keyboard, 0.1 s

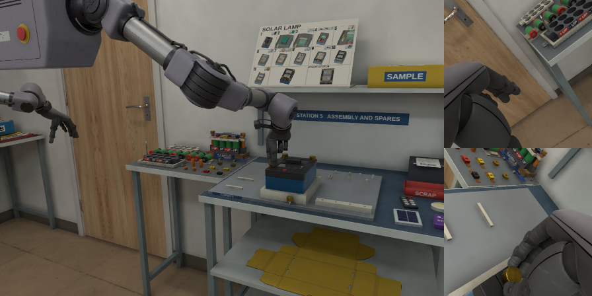R 166 323 1111, 0 100 -1, -2 1 100, 14, tips 14 33 124, 22 63 125, 5 60 125, -12 41 57, -27 39 53. L -689 273 1410, 0 100 0, -48 0 -88, 96, tips 15 12 123, 26 -105 124, 5 -106 125, -16 -106 122, -40 -102 103. Base. Camera 451, -1 23 97, 100 3 0

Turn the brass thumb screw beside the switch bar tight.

R> e9 x13
